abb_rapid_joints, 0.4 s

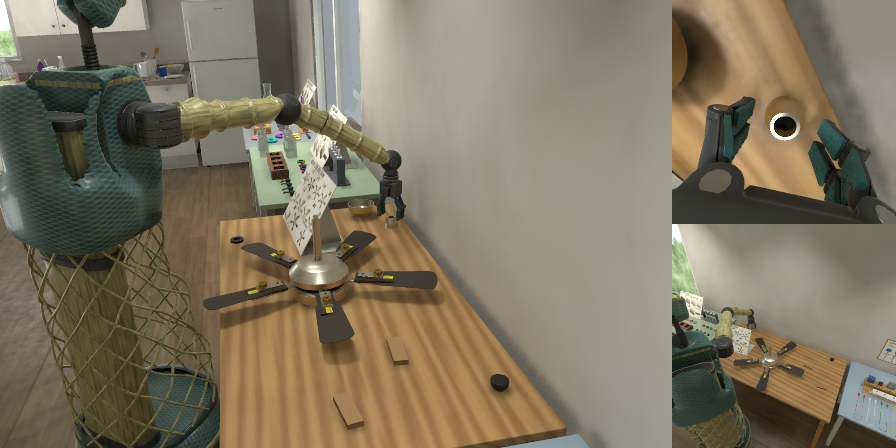R joints 88 12 -44 48 -123 57 138, 860 -651 814, 0 1 -100, -14 -99 -1, 78. Torso joints 786. Base. Camera -1208 -1509 1708, 81 44 -39, 46 -89 -4
MoveAbsJ [88.2,12.0,-44.1,47.6,-123.2,57.2,137.8], vmax, fine, tool0;
g_MoveTo 77.6;
Set_torso [786.1];
Set_base [0.0,0.0,0.0];

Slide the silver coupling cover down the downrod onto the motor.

MoveAbsJ [84.3,13.1,-43.8,43.1,-122.1,56.8,139.1], vmax, fine, tool0;
